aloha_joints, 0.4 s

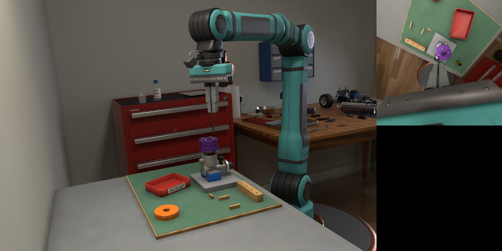R joints -30 -11 101 0 90 166, 481 244 234, 0 0 -100, 70 -72 0, 2. Camera 803 1072 372, -28 -94 -20, -95 30 -8
[-0.526, -0.186, 1.755, 0.000, 1.565, 2.895, 0.02]

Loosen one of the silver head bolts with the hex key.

[-0.526, -0.185, 1.779, 0.001, 1.541, 2.880, 0.00]
